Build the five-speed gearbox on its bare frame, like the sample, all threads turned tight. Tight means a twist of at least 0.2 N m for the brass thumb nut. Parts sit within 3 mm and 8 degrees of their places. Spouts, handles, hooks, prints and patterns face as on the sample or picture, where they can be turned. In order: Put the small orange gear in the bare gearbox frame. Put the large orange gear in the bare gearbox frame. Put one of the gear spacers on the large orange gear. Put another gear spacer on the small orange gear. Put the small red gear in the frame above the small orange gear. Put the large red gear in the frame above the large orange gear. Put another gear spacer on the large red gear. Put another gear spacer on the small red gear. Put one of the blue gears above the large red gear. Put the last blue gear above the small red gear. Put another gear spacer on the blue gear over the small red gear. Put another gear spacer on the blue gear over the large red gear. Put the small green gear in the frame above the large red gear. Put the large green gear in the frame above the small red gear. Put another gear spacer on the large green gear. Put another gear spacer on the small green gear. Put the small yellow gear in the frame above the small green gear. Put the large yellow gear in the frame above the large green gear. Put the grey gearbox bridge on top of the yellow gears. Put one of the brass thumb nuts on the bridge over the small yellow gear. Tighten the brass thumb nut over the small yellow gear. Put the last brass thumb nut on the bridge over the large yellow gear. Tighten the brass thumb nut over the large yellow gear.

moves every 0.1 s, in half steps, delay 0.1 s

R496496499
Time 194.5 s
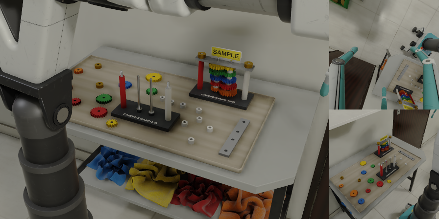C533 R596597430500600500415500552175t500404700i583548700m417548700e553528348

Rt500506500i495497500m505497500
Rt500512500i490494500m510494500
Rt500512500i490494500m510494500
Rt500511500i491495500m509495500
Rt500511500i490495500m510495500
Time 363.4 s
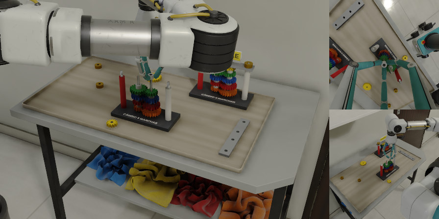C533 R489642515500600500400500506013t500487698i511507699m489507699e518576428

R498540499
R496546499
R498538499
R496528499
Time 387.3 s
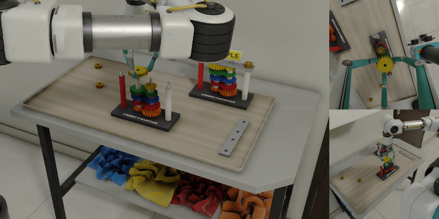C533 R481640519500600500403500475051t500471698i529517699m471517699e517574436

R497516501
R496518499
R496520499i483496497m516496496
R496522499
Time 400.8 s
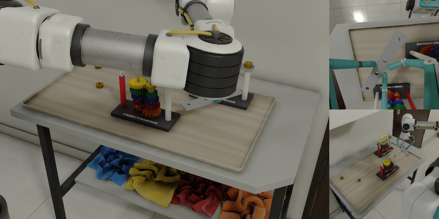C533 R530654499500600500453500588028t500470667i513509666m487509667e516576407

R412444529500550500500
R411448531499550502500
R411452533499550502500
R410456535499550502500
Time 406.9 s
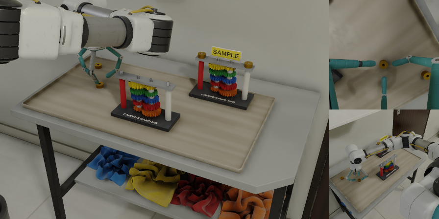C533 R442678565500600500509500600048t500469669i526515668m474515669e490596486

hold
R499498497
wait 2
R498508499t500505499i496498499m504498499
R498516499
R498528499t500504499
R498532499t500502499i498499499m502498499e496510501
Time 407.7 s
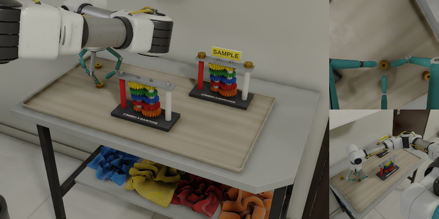C533 R443679565500600500509500600041t500473668i523514668m476514668e490597486

R498530499i499499500m501499500
R498522499
hold
R498504499
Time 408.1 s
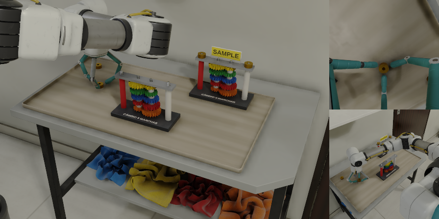C533 R443685564500600500509500600038t500475667i522513667m478513668e489599486

hold
hold
Rt500502500i498499500m503499500
R498498499t500505500i496498500m505498500
Ri496497500m505497500
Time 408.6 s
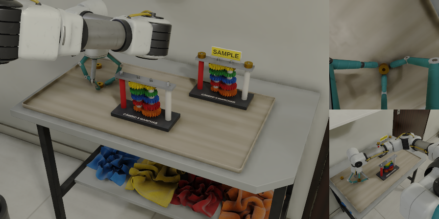C533 R443685565500600500509500600035t500476667i521512667m480512668e489599486

Rt500505500i496497500m504497500
Rt500505500i496498500m504497500
Rt500505500i496498500m504497500
Rt500501499i498499499m502499499
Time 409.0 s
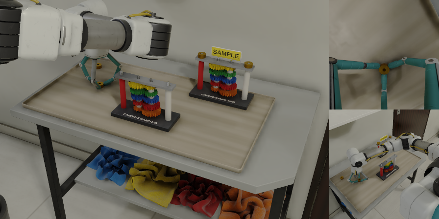C533 R443685565500600500509500600024t500482668i516510668m484509668e489599486

Rt500502498i496497497m504498497
Rt500505496i493495495m507496495
Rt500506496i492495495m507496495
R498496499t500506497i493496496m507496496
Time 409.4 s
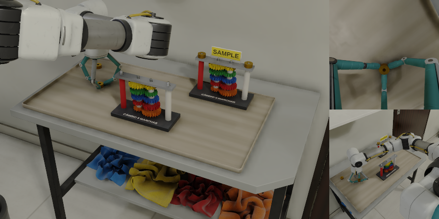C533 R443685565500600500509500600022t500482666i516509667m486509667e489599486

R498484499
R499468497500498500500t500505498
R505438491500488500500
R517412481500476500500
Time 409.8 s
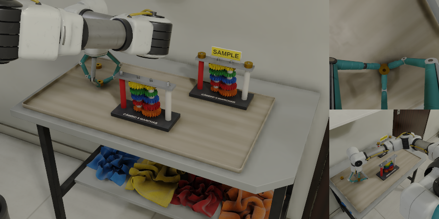C533 R443683564500600500508500600022t500483666i516508667m486509667e489598486

R534394461500464500500
R551392443498456499500
R566396430498454499500e568436432
R575402424498452499500e567438421
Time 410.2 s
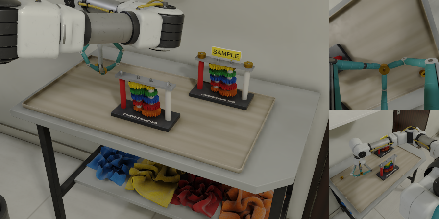C533 R449667558500600501488499599022t500483666i516508667m486509667e496591481

R578410419498452499500e564442412
R582414416498452499500e560448404
R584420415498452499500e556452399
R587426413497452501500e549458394
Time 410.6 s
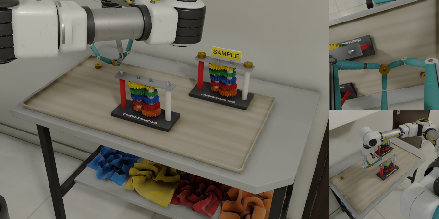C533 R462652545500600501462499593022t500483666i516508667m486509667e507581467

R590432410497452501500e545462386
R594436410498454499500e538466384
R597446408498454499500e531472379
R599454407498452499500e524476381
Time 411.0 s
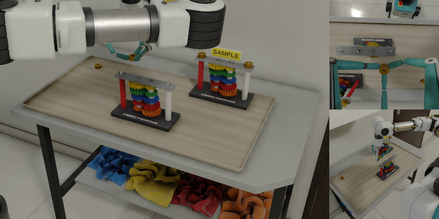C533 R478642530500600500439499579022t500483666i516508667m486509667e515574449

R601472408498452499500e517486375
R601494410500452500500e510494383
R588520422500456500500i492497497m506495497
R570544437498462499500
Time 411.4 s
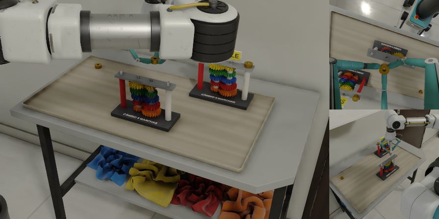C533 R495638515499600500420499560022t500483666i516508667m486509667e518571429

R543550462499472497500
R522544480499474497500
R506528494501446498500
R501512498501412498500
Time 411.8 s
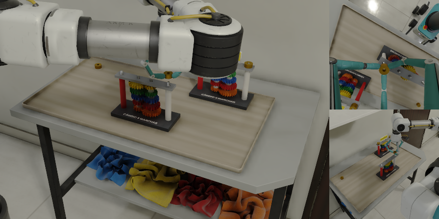C533 R502646509500600500410500544022t500482666i515509667m485508667e518573419

R498502499500382500500
R498498499500370500500e500496494
R496498499500364500500
R498498499500364500500
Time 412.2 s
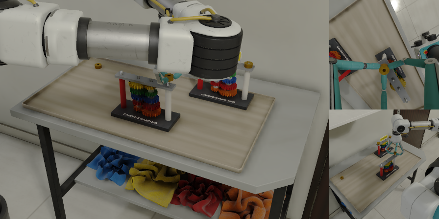C533 R502647509500600500402500483022t500482666i515509667m485508667e518574419

R496498499500362500500
R498498499500362500500
R498496499500362500500e500498494
R498496499502370501500
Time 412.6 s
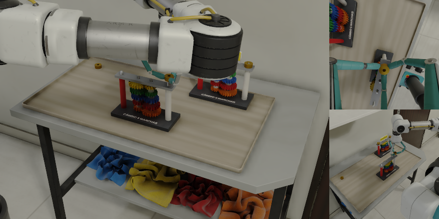C533 R502647509500600500442500419022t500482666i515509667m485508667e518574419

R497496501502402501500
R496498499500440500500
hold
hold
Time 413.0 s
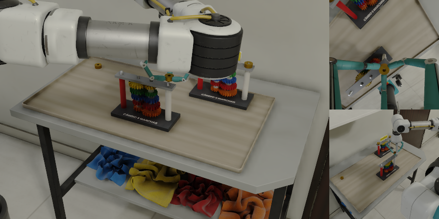C533 R502647509500600500490500400022t500482666i515509667m485508667e518574418

hold
Ri494495496
hold
hold
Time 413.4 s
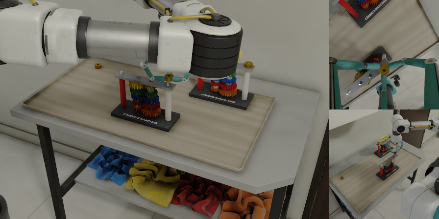C533 R502647509500600500493500400022t500482666i515509667m485508667e518574418

R496500499
R496504499
R496504499
R496504499
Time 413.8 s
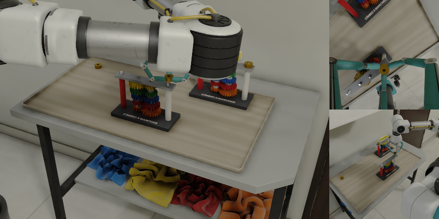C533 R502648509500600500492500400022t500482666i516508667m485508667e518574418

hold
hold
hold
R496500499
R496502499
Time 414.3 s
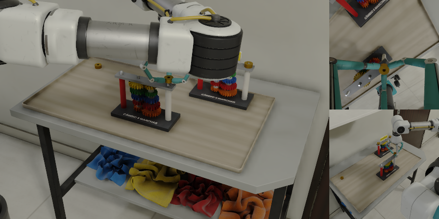C533 R502648509500600500492500400022t500482666i516508667m485508667e518574418

R496508499
R498510499
R498510499
R498508499
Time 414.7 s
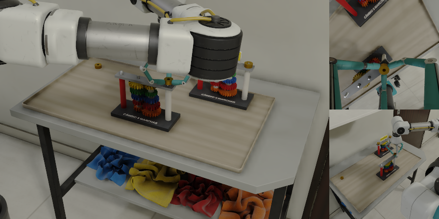C533 R502650509500600500492500400022t500482666i516508667m485508667e518575418

hold
hold
R497502501500542500500i492496497m508495496e501496498
R497500501500586500500t500507497i491496496m509495495
